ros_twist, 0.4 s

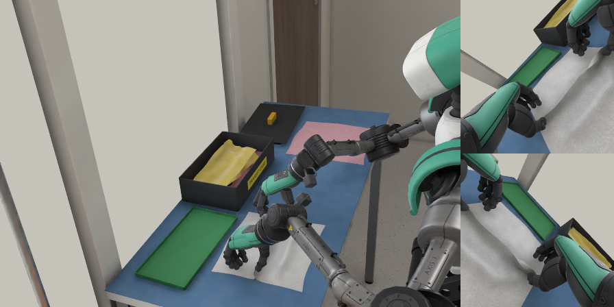R 507 55 25, 5 2 -100, 97 25 5, 33, tips 15 23 124, 21 71 125, 4 71 125, -13 70 121, -28 72 109. L 500 245 24, 6 -1 -100, -97 24 -6, 28, tips 16 -26 123, 21 -67 124, 4 -70 125, -13 -68 122, -28 -70 109. Base. Camera 111 1100 849, 38 -78 -49, -92 -40 -8

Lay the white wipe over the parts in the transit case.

right_twist: {linear: {x: -0.030, y: 0.006, z: 0.009}, angular: {x: -0.03, y: 0.07, z: 0.06}}
right_gripper: {position: 0.034}
right_thumb: {thumb_x: 0.000, thumb_y: -0.008, thumb_z: 0.000}
right_index: {index_x: 0.000, index_y: 0.007, index_z: 0.000}
right_middle: {middle_x: 0.000, middle_y: 0.002, middle_z: -0.001}
right_ring: {ring_x: 0.000, ring_y: 0.010, ring_z: -0.001}
right_little: {little_x: 0.000, little_y: 0.011, little_z: 0.002}
left_twist: {linear: {x: -0.028, y: -0.016, z: 0.008}, angular: {x: 0.04, y: 0.07, z: -0.04}}
left_gripper: {position: 0.033}
left_thumb: {thumb_x: 0.000, thumb_y: 0.000, thumb_z: 0.000}
left_index: {index_x: 0.000, index_y: 0.003, index_z: 0.001}
left_middle: {middle_x: 0.000, middle_y: 0.000, middle_z: 0.000}
left_ring: {ring_x: 0.000, ring_y: 0.000, ring_z: 0.000}
left_little: {little_x: 0.000, little_y: 0.000, little_z: 0.000}
cmd_vel: {linear: {x: 0.000, y: 0.000}, angular: {z: 0.000}}
